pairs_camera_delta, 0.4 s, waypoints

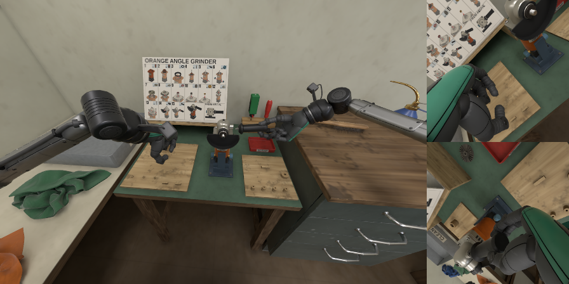R 173 -53 515, -99 5 10, 11 61 79, 21, tips 14 29 124, 24 65 125, 6 65 125, -10 43 56, -22 42 51. L -136 43 437, 0 76 64, -27 62 -74, 7, tips 18 -31 106, 18 -63 108, 6 -44 74, -10 -40 66, -21 -39 59. Base. Head 0 31. Camera 516, 0 -77 -64

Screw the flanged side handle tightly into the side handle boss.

R: position x=+0 y=+0 z=-1 rotation rx=+46.6 ry=-2.3 rz=-4.4 grip=-15 thumb thumb_x=+4 thumb_y=+31 thumb_z=-12 index index_x=-3 index_y=-18 index_z=-7 middle middle_x=+0 middle_y=-16 middle_z=-7 ring ring_x=+0 ring_y=+0 ring_z=+0 little little_x=+0 little_y=+0 little_z=+0 | L: position x=+0 y=+0 z=+0 rotation rx=+0.0 ry=+0.0 rz=+0.0 grip=+1 index index_x=+0 index_y=+1 index_z=+0 middle middle_x=+0 middle_y=+0 middle_z=+0 ring ring_x=+0 ring_y=+0 ring_z=+0 little little_x=+0 little_y=+0 little_z=-1 | base forward=+0 left=+0 turn_left=+0.0
